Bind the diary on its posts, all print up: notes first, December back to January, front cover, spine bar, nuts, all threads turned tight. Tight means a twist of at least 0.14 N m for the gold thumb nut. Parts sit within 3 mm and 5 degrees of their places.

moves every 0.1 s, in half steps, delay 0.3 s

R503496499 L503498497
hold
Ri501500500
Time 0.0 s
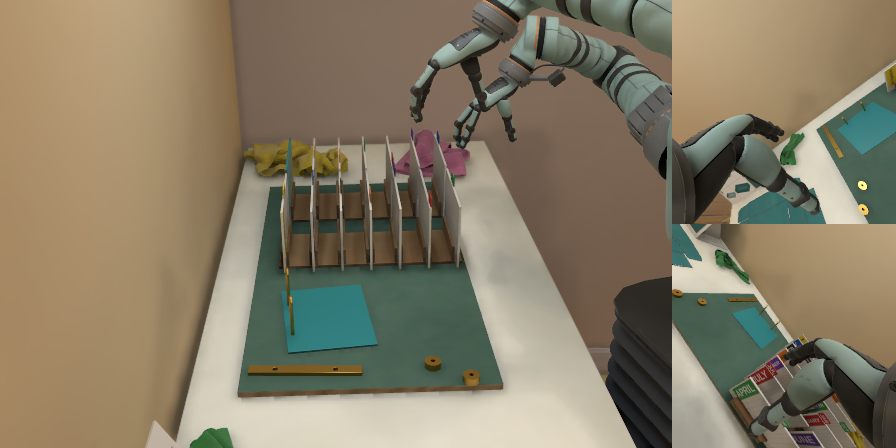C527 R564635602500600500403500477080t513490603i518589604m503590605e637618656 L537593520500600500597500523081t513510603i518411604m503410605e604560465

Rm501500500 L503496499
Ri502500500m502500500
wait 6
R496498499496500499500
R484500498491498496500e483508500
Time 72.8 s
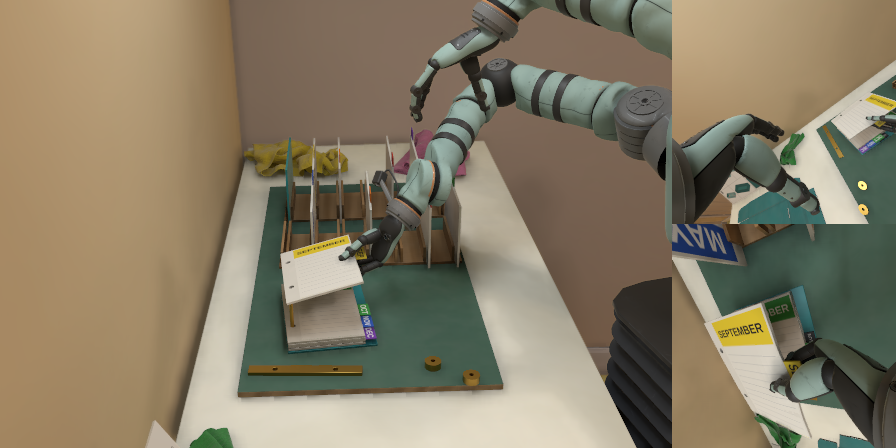C527 R498673558415505447504600503000t513535604i521545605m505544605e576617631 L537593520500600500597500523081t513510603i518411604m503410605e605560466

R503512497503500508500t503536477
R501510498
R501510498501500498500
R501510498500500494500
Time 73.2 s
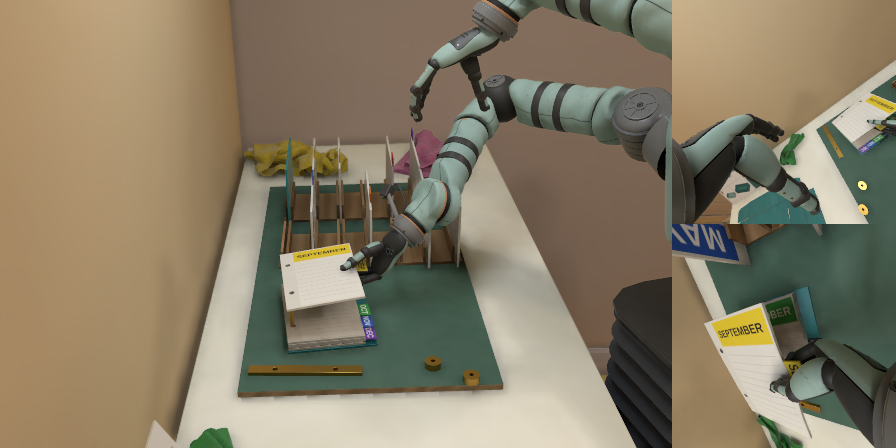C527 R498678558415497447492600506000t513535604i521545605m505544605e576625632 L537593520500600500597500523081t513510603i518411604m503410605e605560466

R500508500501500492500
R500506500501500492500
R503502499500500494500
hold
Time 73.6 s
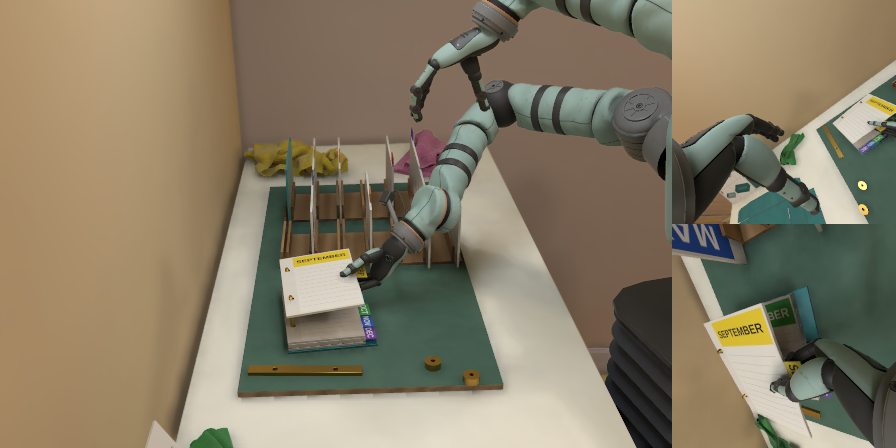C527 R498681558415498447493600507000t513535604i521545605m505544605e575627631 L537593520500600500597500523081t513510603i518411604m503410605e605560466

hold
R503496499501500498500t502529485i496486493m499486492
R503500499500500494500t500510496i499495498m500495497
R503502499501500492500t500499500i500501500m500501500
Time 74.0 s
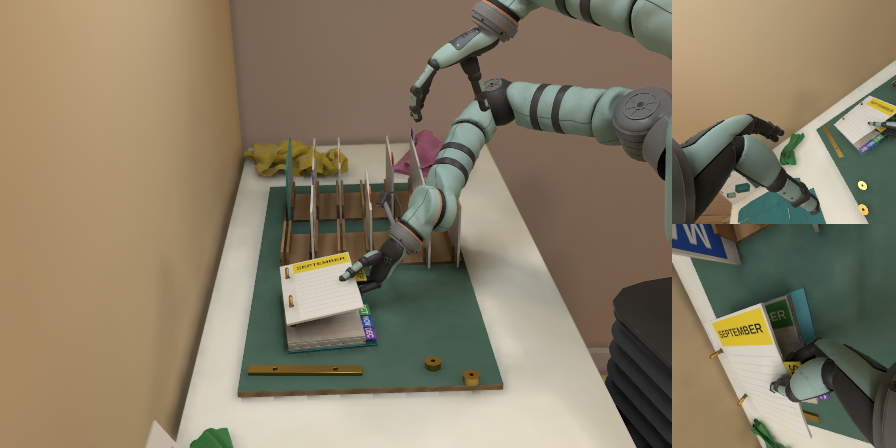C527 R498682558415502447498600507000t513535604i521545605m505544605e575626630 L537593520500600500597500523081t513510603i518411604m503410605e605560466

R501500498500500494500t500499500
R501500498500500494500t500499500i500502500m500502500
R503500499501500492500t500499500i500502500m500502500
R507500499503500493500t500495500i500506500m500506500
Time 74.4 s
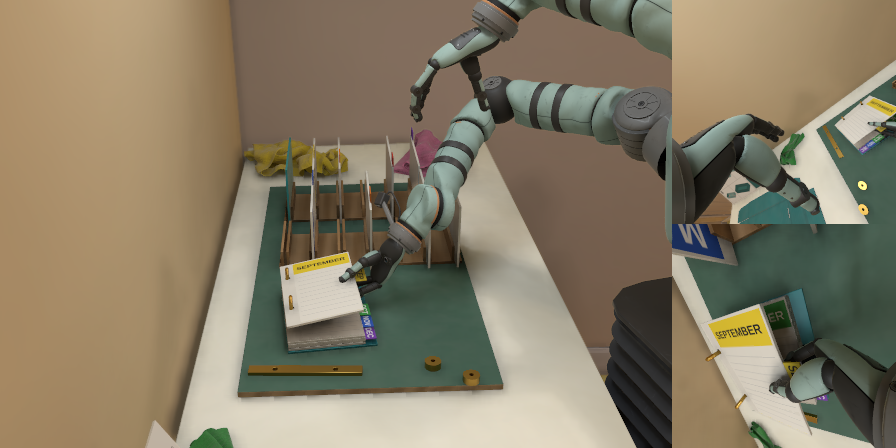C527 R498683558416505447502600508000t513533605i521546605m505546606e574624630 L537593520500600500597500523081t513510603i518411604m503410605e605560466

R517500500502500494500t500489499i500512499m500510499
R538496502i499512500m500510500
R558492506t500493500i499507500m500507500
R569486511497502501500
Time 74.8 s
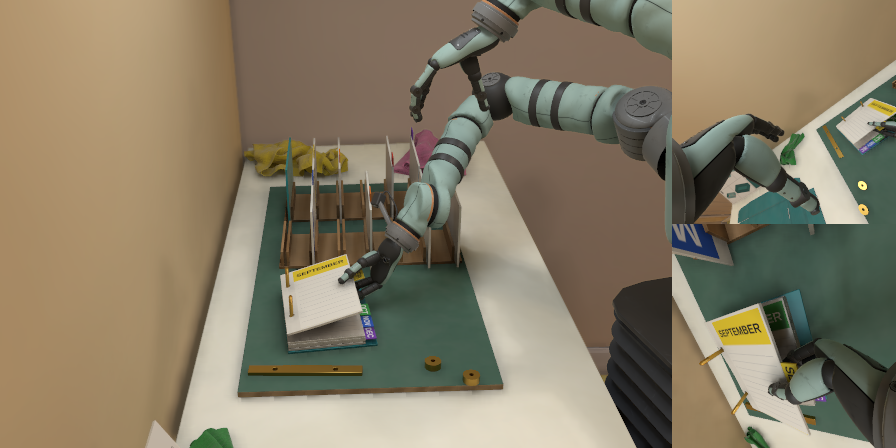C527 R498684558416511447507599508006t513530605i521550605m505549606e573622629 L536593520500600500597500523081t513510603i518411604m503410605e605560466

R568482514494508500500i500499500
R544472520485516500500i500499500
R516462526478524500500i500498500
R500458528475526498500
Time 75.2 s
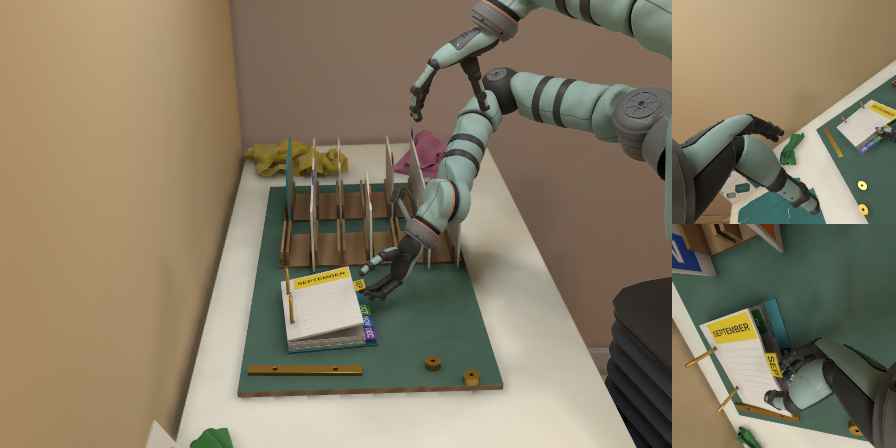C527 R509683560416511447508599508026t513520604i520561605m505558605e578621634 L537593520500600500597500523081t513510603i518411604m503410605e605560466

R498458527474528500500
R498456527474528500500
R499456530474528500500
R499456530474528500500
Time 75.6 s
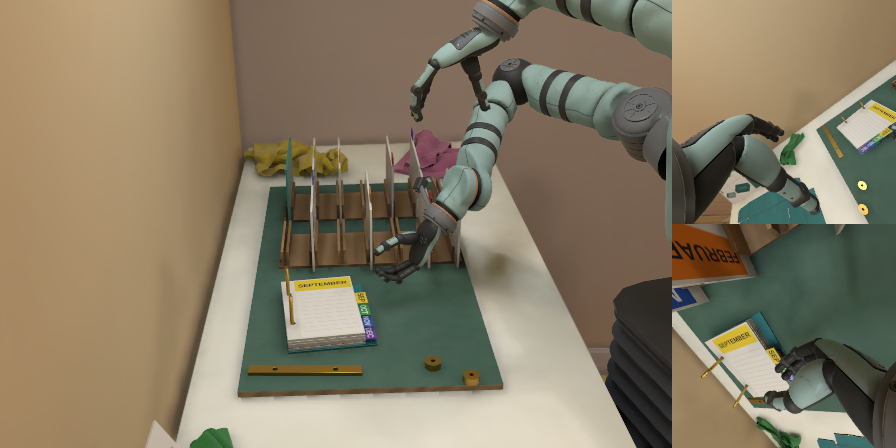C527 R514676566408505460509599492026t513520605i520559605m505559605e585618639 L537593520500600500597500523081t513510603i518411604m503410605e604560466

R498456527474528500500
R497458529475528498500
R496460531475528498500
R496462531474528500500
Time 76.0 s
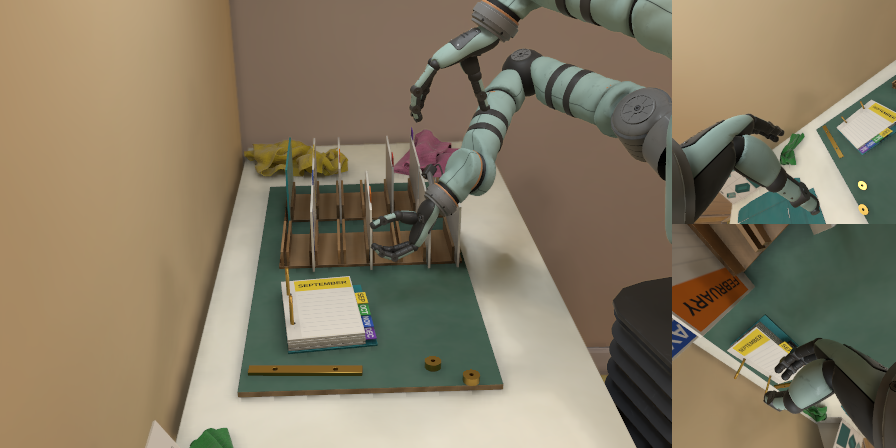C527 R512667573402500481505595471026t513520605i520558605m505559605e590614642 L537593520500600500597500523081t513510603i518411604m503410605e604560466

R495466533476528501500
R495470535476528501500
R496472537474528500500
R495476539474528500500
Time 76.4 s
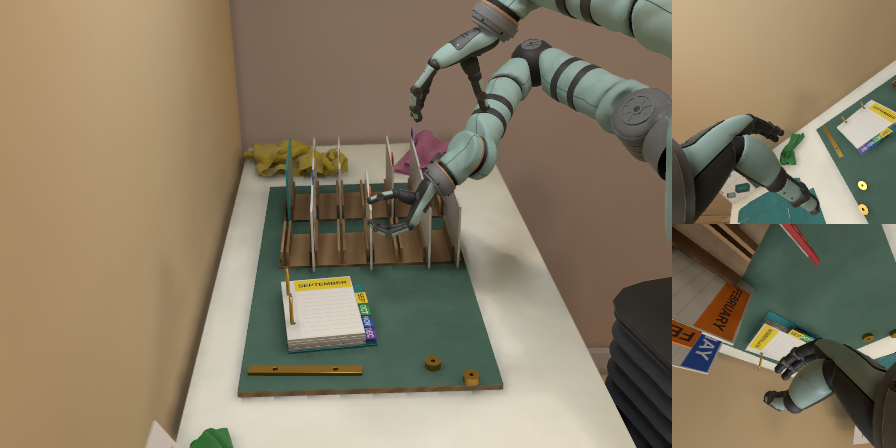C527 R511659581400499502498588452026t513520605i520558605m505559605e594610644 L537593520500600500597500523081t513510603i518411604m503410605e604560465

R494480541475528498500
R494484543475528498500
R493488545476528501500
R494490547476528501500
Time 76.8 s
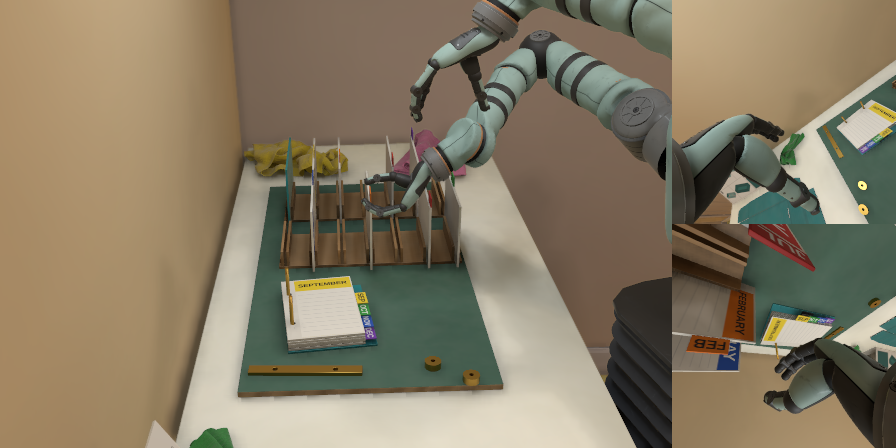C527 R509654590403502523486577437026t513520605i520558605m505559605e598606645 L537593520500600500597500523081t513510603i518411604m503410605e604560466

R493490549475528498500
R491492548475528498500
R492492546474528500500
R492492546474528500500
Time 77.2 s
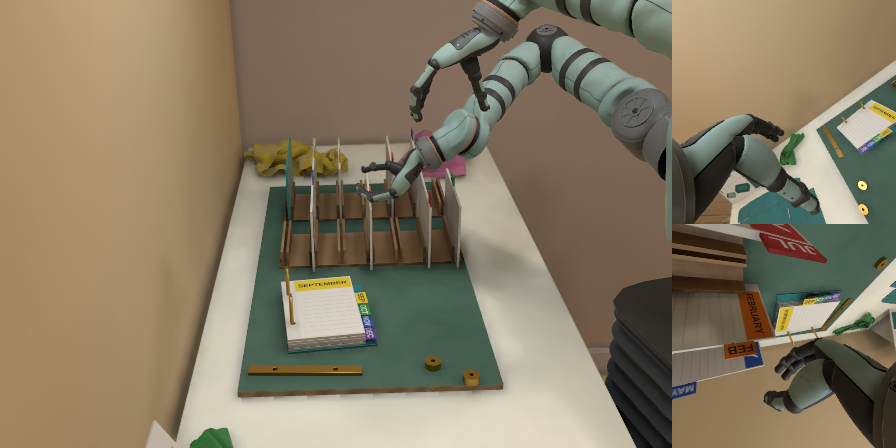C527 R508652601410509543472564428026t513520605i520558605m505559605e601604646 L537593520500600500597500523081t513510603i518411604m503410605e604560465

R493490549477528499500
R493490549477528499500
R493490549474528500500
R491492548474528500500
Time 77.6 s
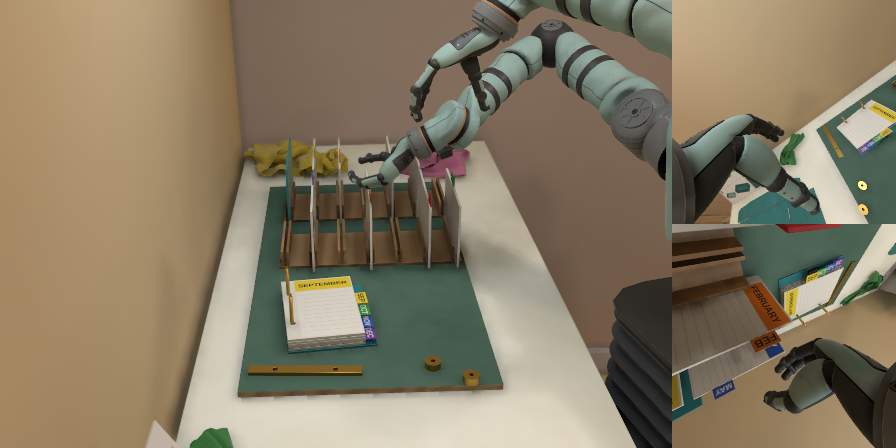C527 R505651613421520558457549424026t513520605i520558605m505559605e603602646 L537593520500600500597500523081t513510603i518411604m503410605e604560465

R491492548475528498500
R491490548475528498500
R492490551477530499500
R492490551476530501500
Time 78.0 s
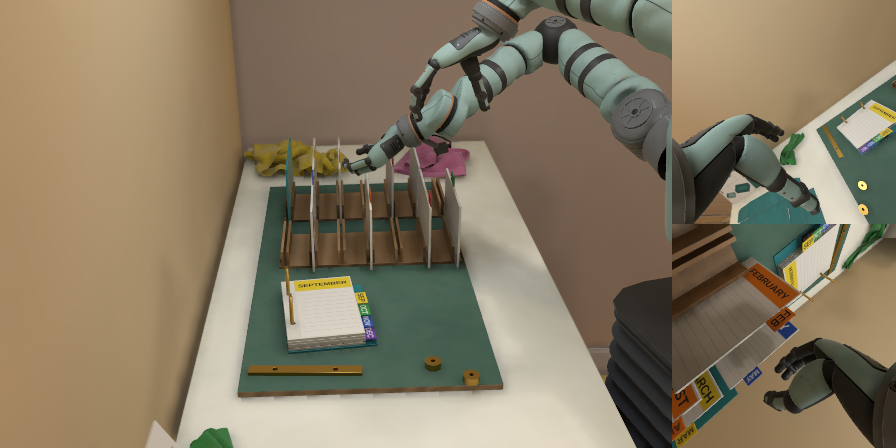C527 R503650624435533568441535427026t513520605i520558605m505559605e604600646 L537593520500600500597500523081t513510603i518411604m503410605e604560465

R491490550474528500500
R491490550475528498500
R492490551477528499500
R493490549476528501500
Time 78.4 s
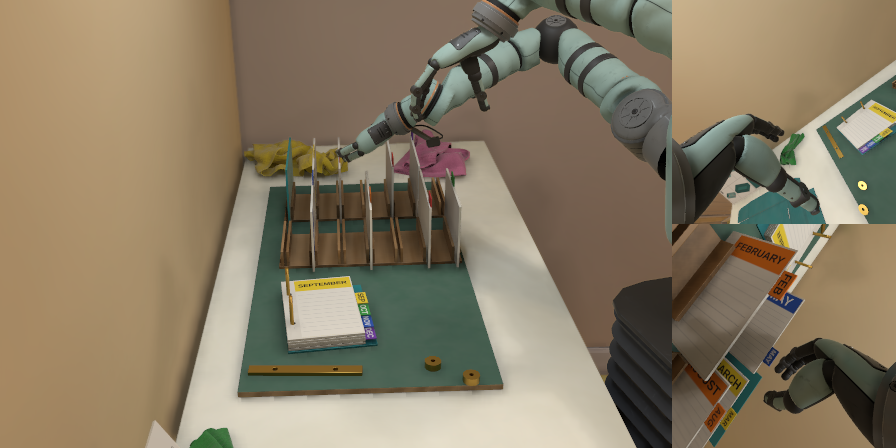C527 R501650636451547573426522436026t513520605i520558605m505559605e604600646 L537593520500600500597500523081t513510603i518411604m503410605e604560465

R492492551474528500500
R492494551475528498500
R492496551477528499500
R491500548476528501500
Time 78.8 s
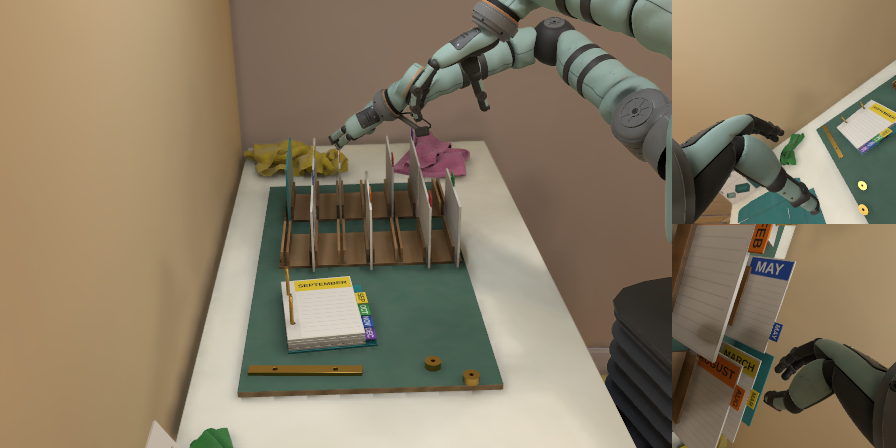C527 R499649647467562571414511450026t513520605i520558605m505559605e603601646 L537593520500600500597500523081t513510603i518411604m503410605e604560465

R491504548476528501500
R494510547476528501500
R494516547477528499500e470520490
R493518545477526499500
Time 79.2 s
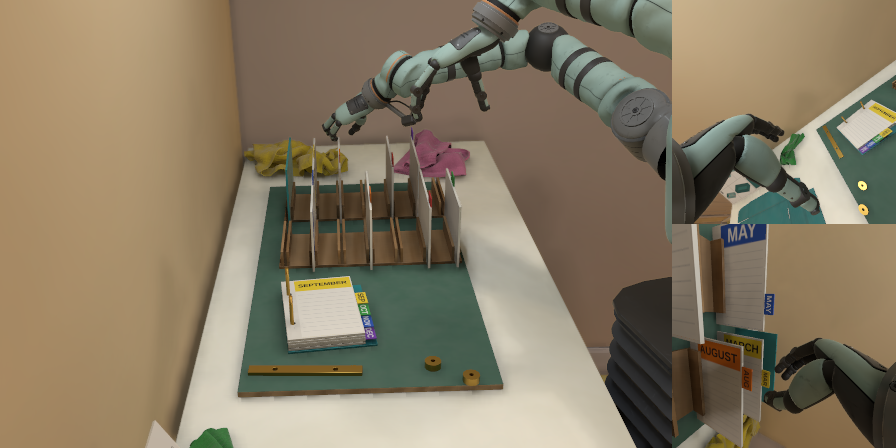C527 R497650659482576563405504468026t513520605i520558605m505559605e599604645 L537593520500600500597500523081t513510603i518411604m503410605e604560465

R495516539478524500500
R498514527485518500500
R500506515491510501500
R502500505
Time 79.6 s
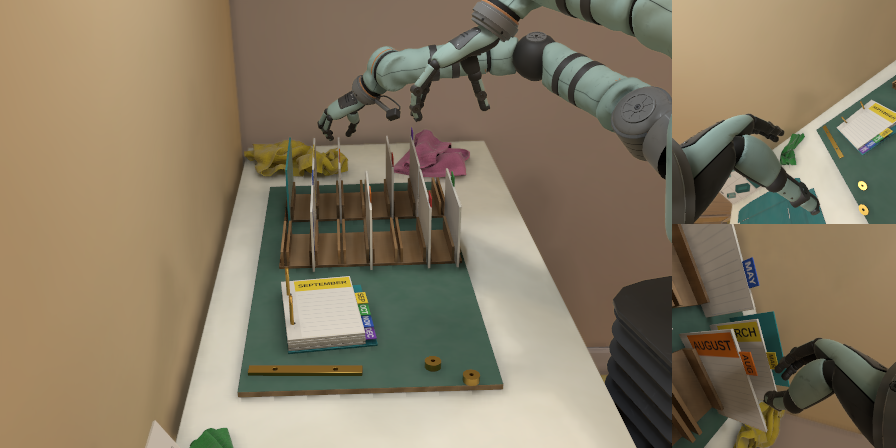C527 R496654669495587550401501488026t513520605i520558605m505559605e594608644 L537592520500600500597500523081t513510603i518411604m503410605e605559465

R504496500500502500500
hold
hold
R503510499t500503500i500498500m500497500
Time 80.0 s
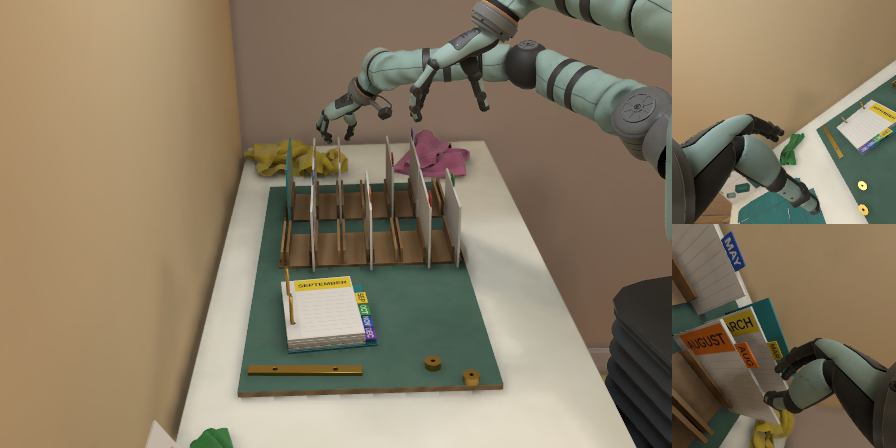C527 R495657673499591542400500497026t513520605i520558605m505559605e591611642 L536593520500600500597500523081t513510603i518411604m503410605e605560465

R503526499t500505500i500496500m500495500
R503542499t500505500i500496500m500495500
R503550499t500505500i500495500m500495500
R503544499t500505500i500495500m500495500
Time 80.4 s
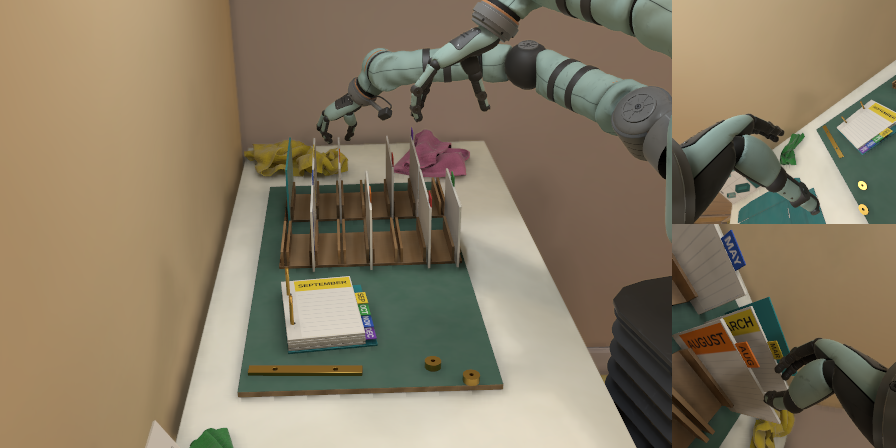C527 R495658673499590543400500498025t513521605i520558605m505558605e590611642 L537593520500600500597500523081t513510603i518411604m503410605e605560465

R505530498t499505500i500495500m500495500
R505514498t499505500i500495500m500495500
R503502497t500505500i500495500m500495500
Rt500505500i500495500m500495500
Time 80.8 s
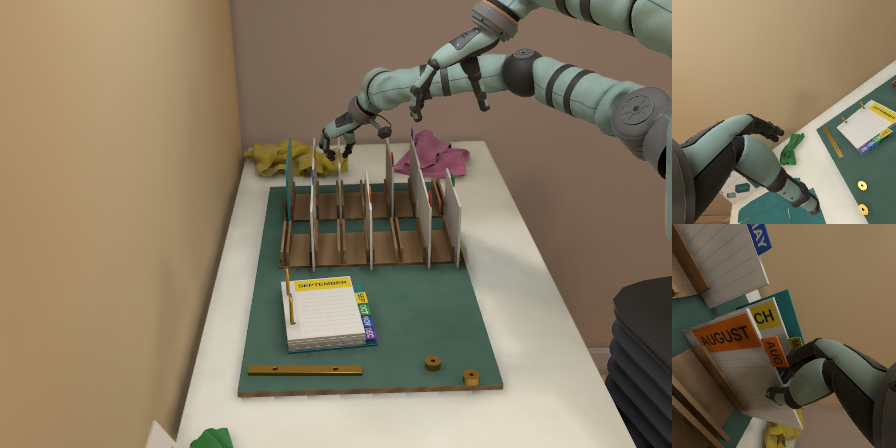C527 R495669674499590543400500498012t513527605i520552605m505552605e589615642 L536593520500600500597500523081t513510603i518411604m503410605e604560465

Rt500505500i500495500m500494500
Rt501507498i499496499m500496498
R503492497t503523489i497490495m499490493
R504480491t505535478i496484491m498484488
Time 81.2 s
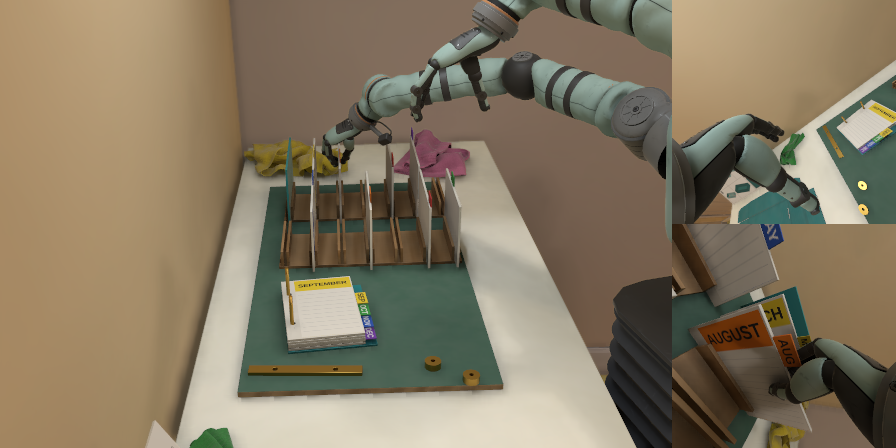C527 R495671673499590543400500498002t513532605i520547606m505546606e589616642 L537593520500600500597500523081t513510603i518411604m503410605e605560465

R504464480t506538475i496482490m498482488
R505440467i496481490
R505416455
R504402448
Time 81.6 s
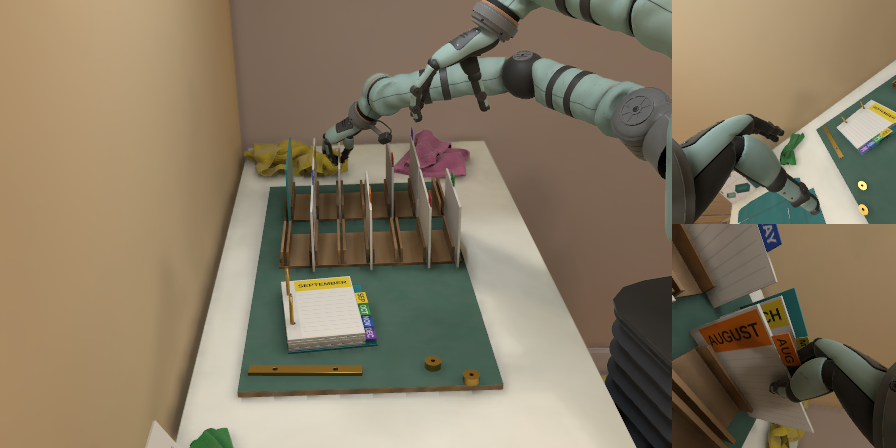C527 R495670673499590543400500498000t513534604i519545605m505545605e590615642 L536593520500600500597500523081t513510603i518411604m503410605e604560465

R503398445m498481488
R505398446
R503402445
R503414439506492500500
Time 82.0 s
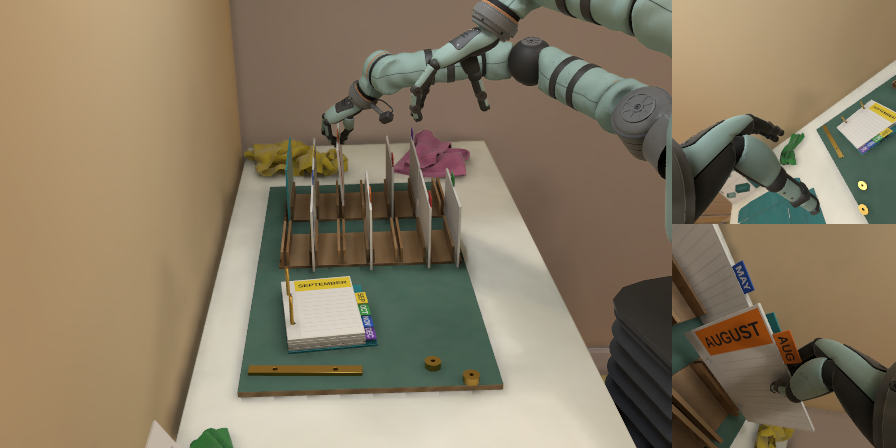C527 R495654664499590543400500498000t513535604i520545605m505545605e592609643 L537593520500600500597500523081t513510603i518411604m503410605e605560465

R505430435514484502500
R508458438521478502500
R507484445525474502500
R506494448525472502500
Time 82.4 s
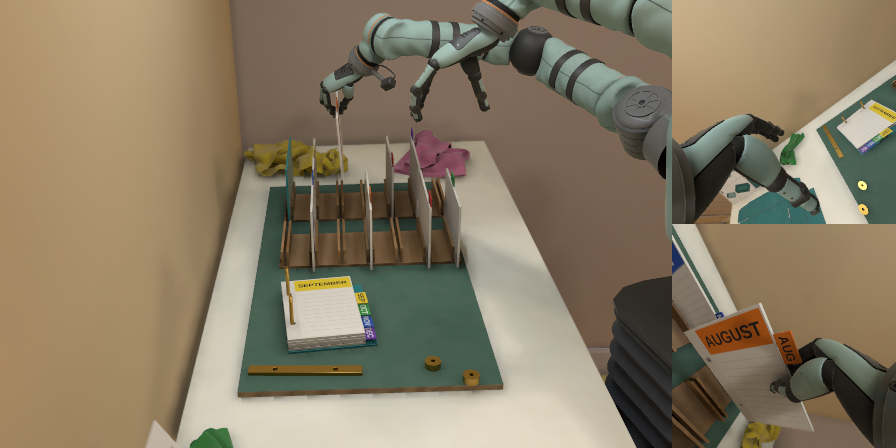C527 R496632650497589546400500494000t513535604i520545605m505545605e592603642 L536593520500600500597500523081t513510603i518411604m503410605e604560465

R506496448525470502500
R506496448525470502500
R506494448525472502500
R506494448525472502500
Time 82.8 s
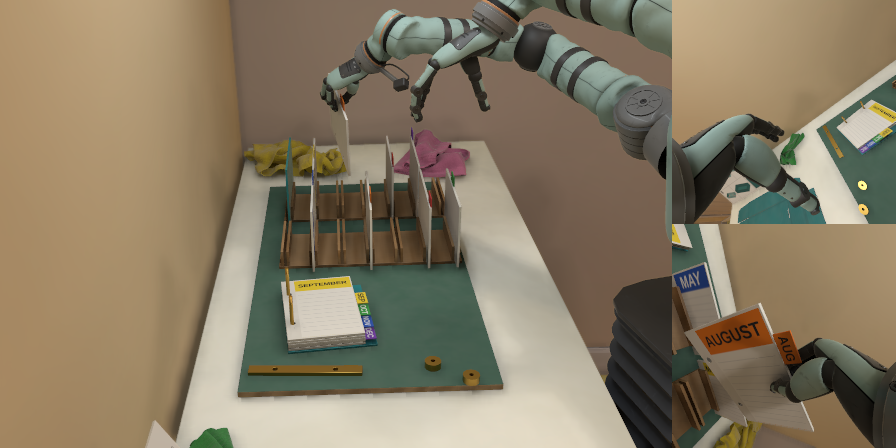C527 R496628640487580558403501477000t513535604i520545605m505545605e594602642 L537593520500600500597500523081t513510603i518411604m503410605e605560465

R507496451525472502500
R507496451525472502500
R506496453525472502500
R506498453525472502500
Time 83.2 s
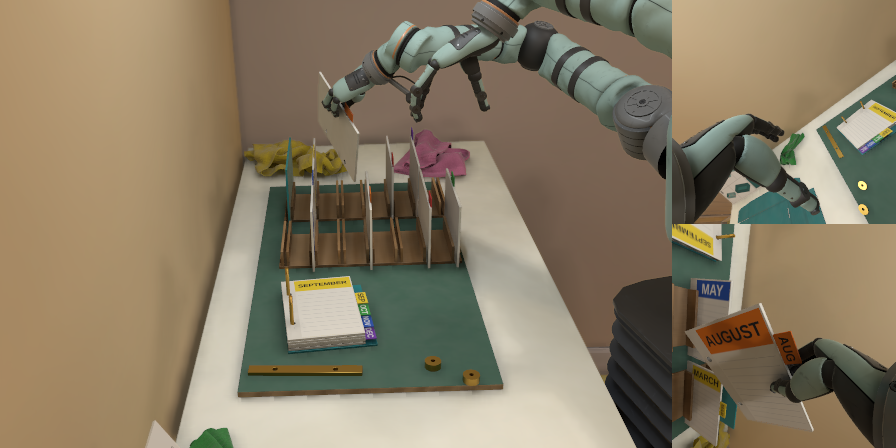C527 R496628629472567569410506457000t513535604i520545605m505545605e594602642 L537593520500600500597500523081t513510603i518411604m503410605e605560465

R506498453525472502500
R505498455525472502500
R507500455525472502500
R507504455525472502500e496500499
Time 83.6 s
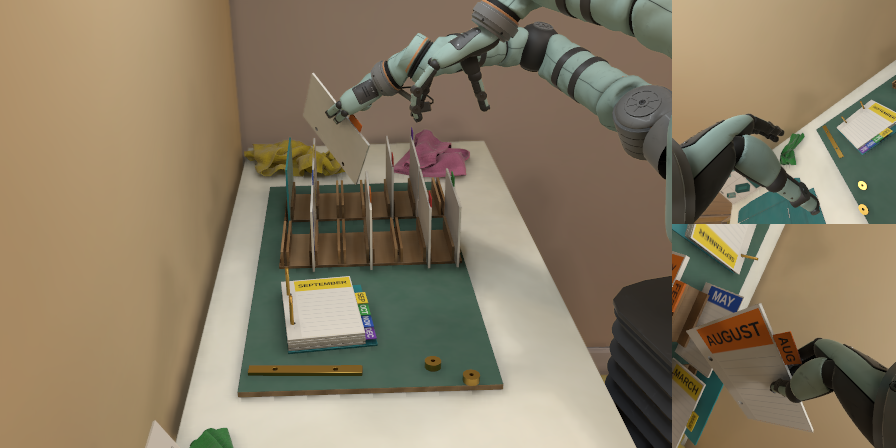C527 R497627619456552573421515441000t513535604i520545605m505545605e594602642 L537593520500600500597500523081t513510603i518411604m503410605e604560465

R507506455525472502500
R506510457525472502500
R506512459525472502500
R506514459525472502500
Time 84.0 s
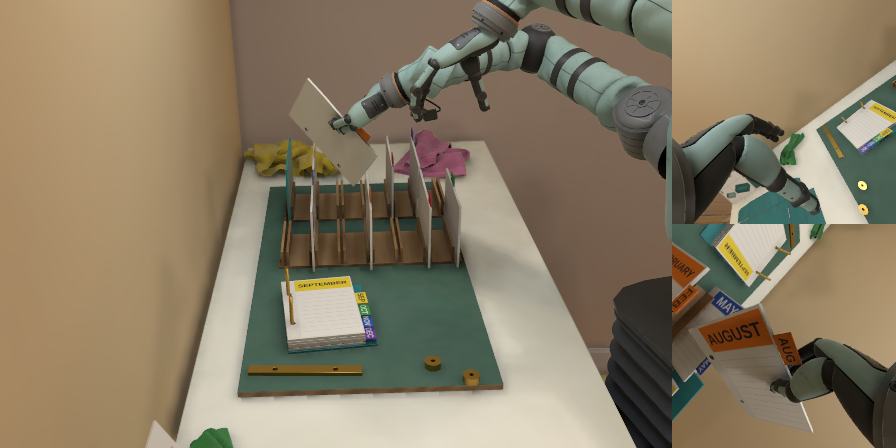C527 R497628609440538570435527429000t513535604i520545605m505545605e593603642 L537593520500600500597500523081t513510603i518411604m503410605e604560465

R506516459527470502500
R505516461527470502500
R505516461525472502500
R505516461525472502500
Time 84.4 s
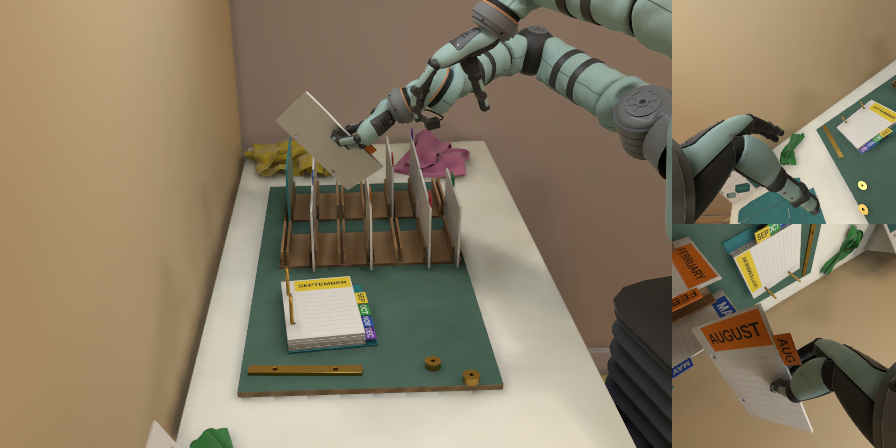C527 R497631599423522560452543423000t513535604i520545605m505545605e592605642 L537593520500600500597500523081t513510603i518411604m503410605e604560465

R507514462525472502500
R506514464525472502500
R505516465525472502500
R505516465527472502500
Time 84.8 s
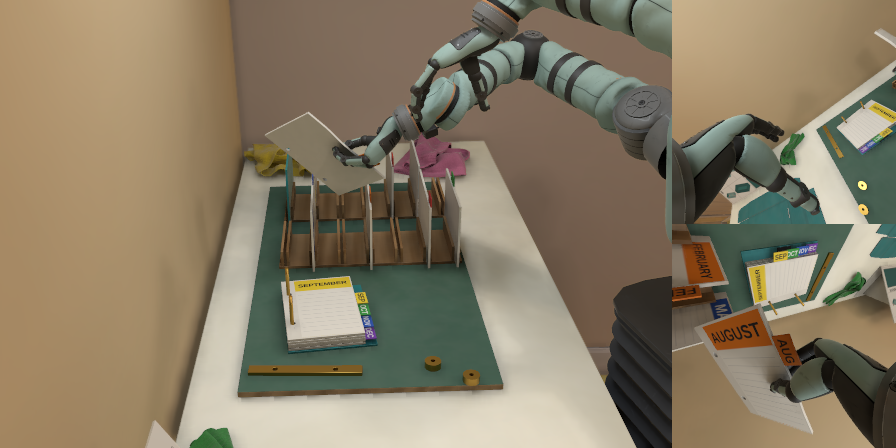C527 R497635591412511547467556424000t513535604i520545605m505545605e590606641 L537593520500600500597500523081t513510603i518411604m503410605e604560465

R503514465527472502500
R503516467525472502500
R505516467525470502500
R505518467525470502500
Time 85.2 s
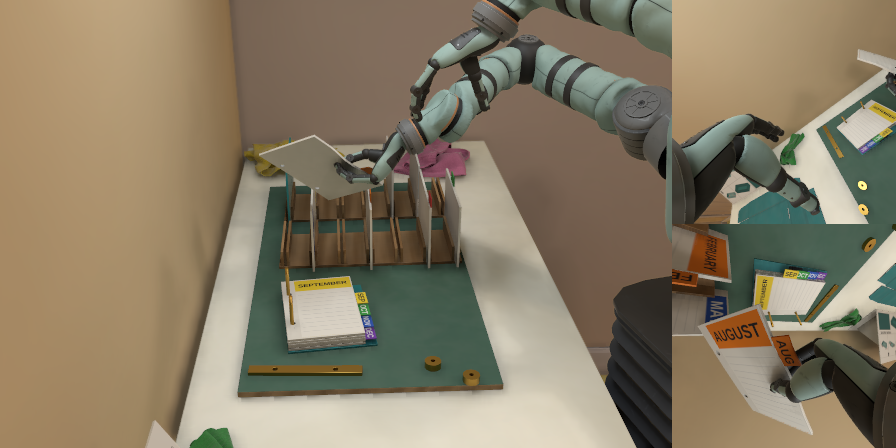C527 R498638583404502529481570431000t513535604i520545605m505545605e589608641 L537593520500600500597500523081t513510603i518411604m503410605e604560465

R504522469525472502500
R503526471527472502500
R503528471527472502500
R502532473525472502500
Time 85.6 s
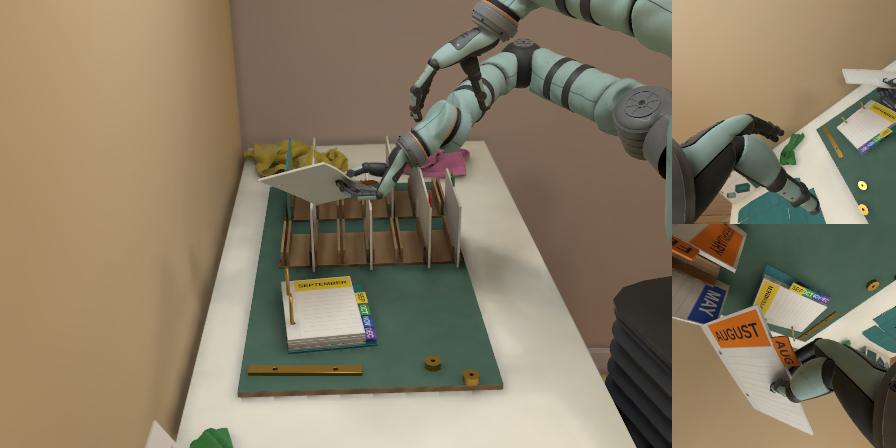C527 R498643575400498507494582444000t513535604i520545605m505545605e586610640 L537593520500600500597500523081t513510603i518411604m503410605e604560465

R504536474525472502500
R503538475527472502500
R503540477527472502500
R502544479525472502500
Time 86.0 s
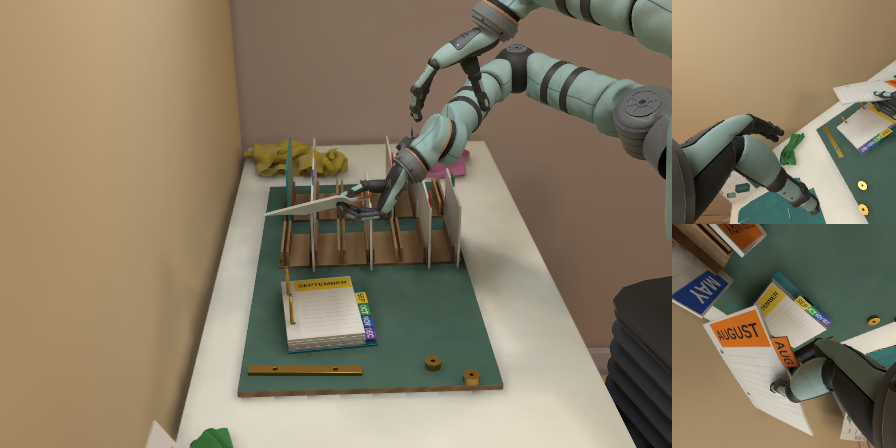C527 R498650568401497485503592461000t513535604i520545605m505545605e584612638 L537593520500600500597500523081t513510603i518411604m503410605e604560465

R501546481526472500500
R503544482525474502500
R502540484523476503500
R503530488517482500500t506535477
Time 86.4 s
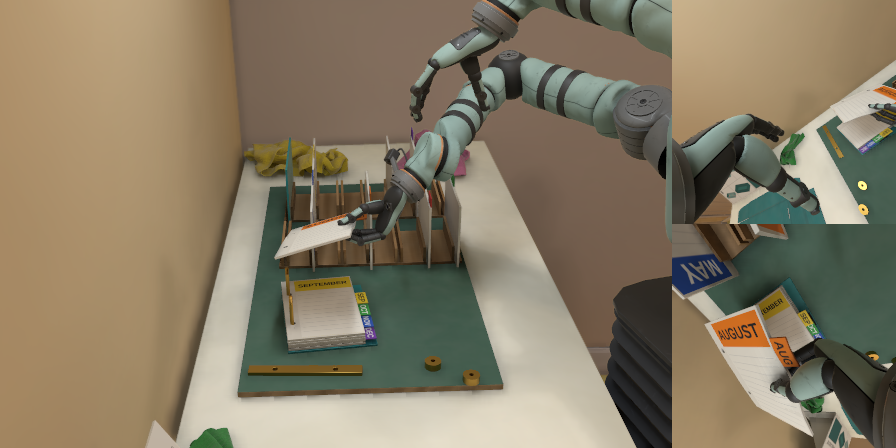C527 R498660563407500464508598481000t513535604i520545605m505545605e580614635 L537593520500600500597500523081t513510603i518411604m503410605e605560465

R504518491511488500500
hold
R503498499
R503496499
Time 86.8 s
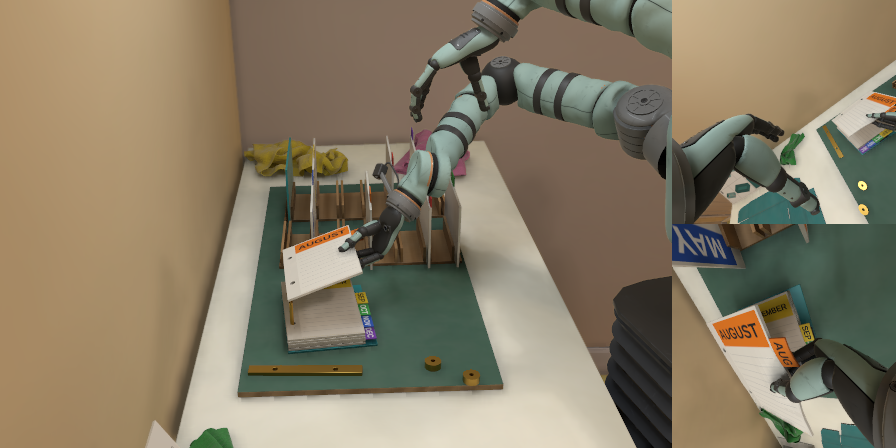C527 R498670559415507448509600499000t513535604i520545605m505545605e577616633 L536593520500600500597500523081t513510603i518411604m503410605e605560465

hold
R503498499
R503504497502500505500
R503510497502502512500
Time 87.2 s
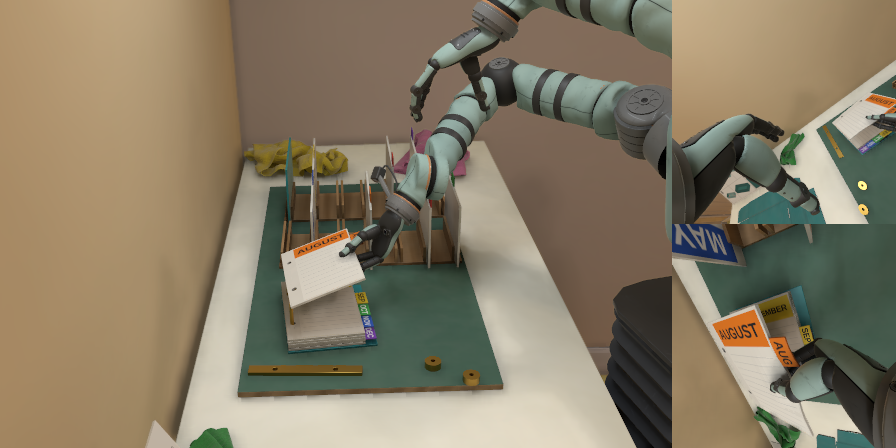C527 R498671559416508447509600501000t513535604i520545605m505545605e576616632 L537593520500600500597500523081t513510603i518411604m503410605e605560465

R503516497500502517500
R503518497499502519500
R503516497500502515500
R501512496501502509500
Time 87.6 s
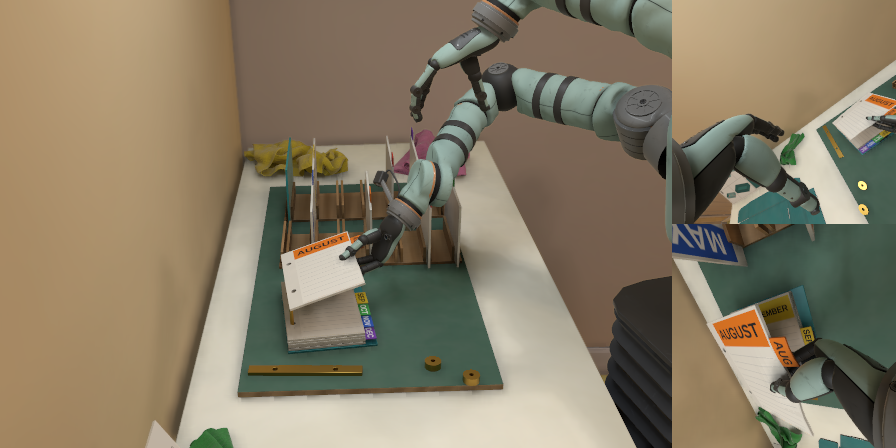C527 R498673559415504447503600502000t513535604i520545605m505545605e576619632 L537593520500600500597500523081t513510603i518411604m503410605e605560465

R499510497
R499510497
R501512498499500497500
R502514501500500496500
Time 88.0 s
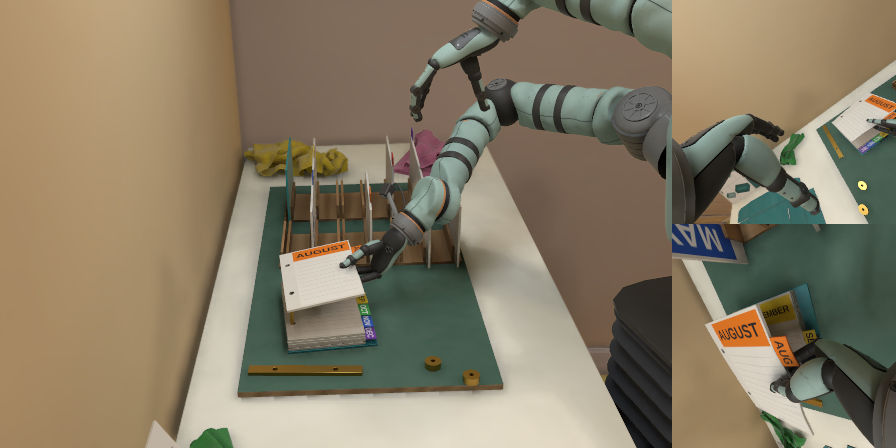C527 R498677558415496448494600502000t513535604i520545605m505545605e577627633 L537593520500600500597500523081t513510603i518411604m503410605e605560465

R503508499501500496500
R503500499
hold
hold
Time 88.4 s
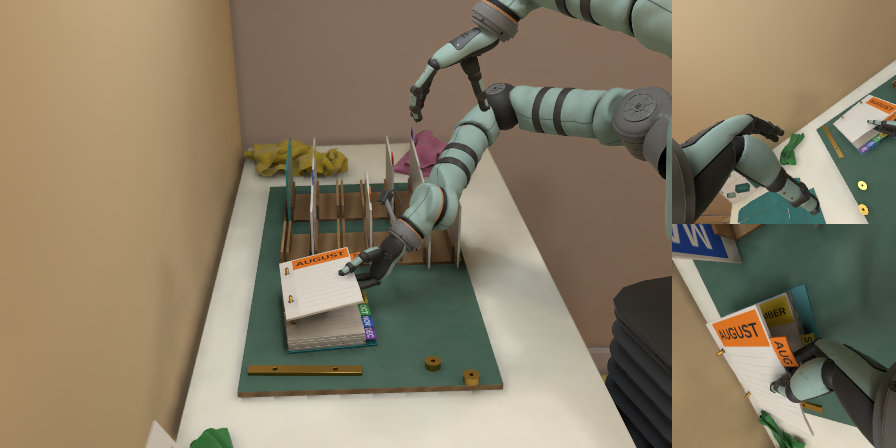C527 R497680558414497448496600502000t513535604i520545605m505545605e577628632 L537593520500600500597500523081t513510603i518411604m503410605e605560465

R503498499501500498500t503528485i496485493m499486492
R503502499t501510496i498495498m500495498
R503502497501500498500t500499500i501500500m501500500
R503502497501500498500t500499500i502501500m501501500
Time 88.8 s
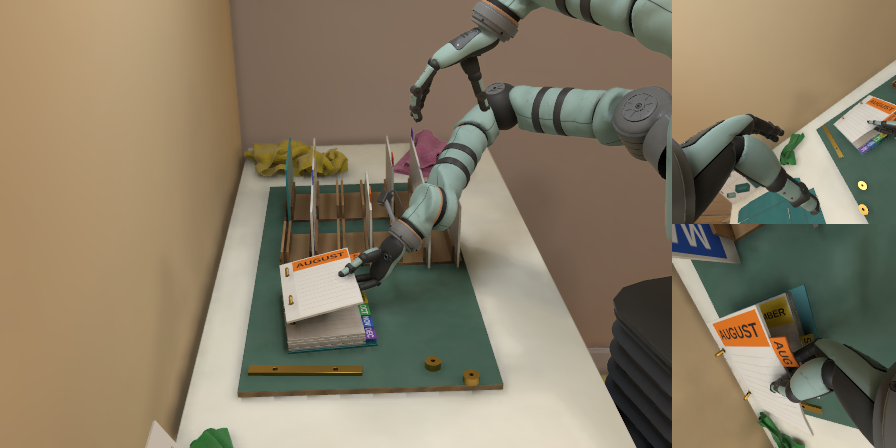C527 R497680558414498448497600502000t513535604i520545605m505545605e576628632 L537593520500600500597500523081t513510603i518411604m503410605e605560465

R503502499501500496500t500499500i501501500m500502500
R504502500500500496500t500499499i500502499m500503499
R511502500t500495499i500505499m500506499
R521500502t500488499i500512499m500511500
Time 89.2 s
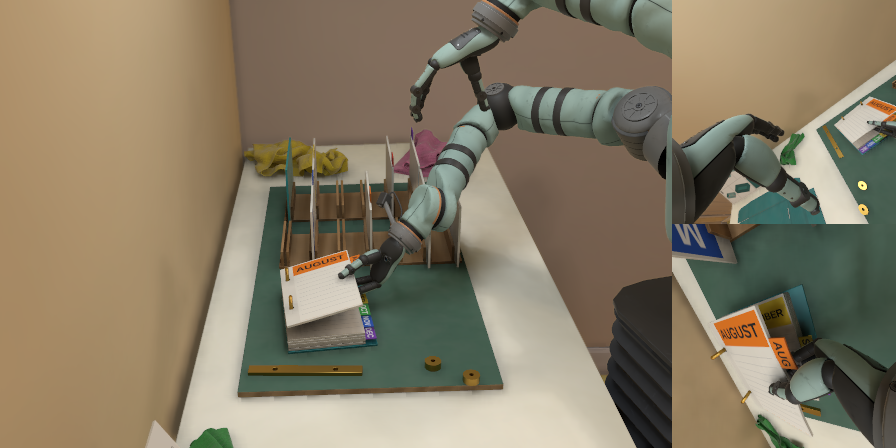C527 R498682558414500448499600502002t513532605i520547606m506546605e576628631 L537593520500600500597500523081t513510603i518411604m503410605e605560465

R542494504t500489500i500512500
R561490505500500500500t500493501i500507501
R571488507497504497500
R567484510491508494500i500499500
